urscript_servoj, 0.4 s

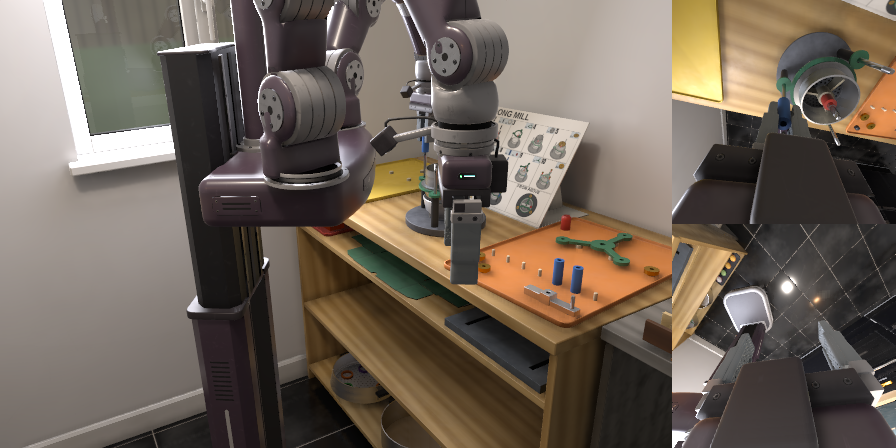R joints 43 -1 31 114 0 36 -43, 274 -389 300, 0 0 -100, 0 -100 0, 94. L joints 60 32 21 90 -1 39 -21, 265 549 228, -3 -3 -100, 62 -78 1, 19. Torso joints 872. Base. Camera 213 -991 572, -13 92 -36, 99 12 -5
servoj([0.7569, -0.0096, 0.5357, 1.9974, 0.0000, 0.6196, -0.7569]) # right
rq_move(0) # right
servoj([1.0500, 0.5573, 0.3690, 1.5719, -0.0121, 0.6823, -0.3713]) # left
rq_move(203) # left
set_torso([0.872])
set_base([0.000, 0.000, 0.0000])

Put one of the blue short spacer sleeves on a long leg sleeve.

servoj([0.7558, -0.0091, 0.5356, 1.9969, -0.0004, 0.6198, -0.7555]) # right
servoj([1.0473, 0.5890, 0.3819, 1.5584, -0.0135, 0.6513, -0.3679]) # left
rq_move(255) # left
set_base([0.000, 0.000, 0.0001])
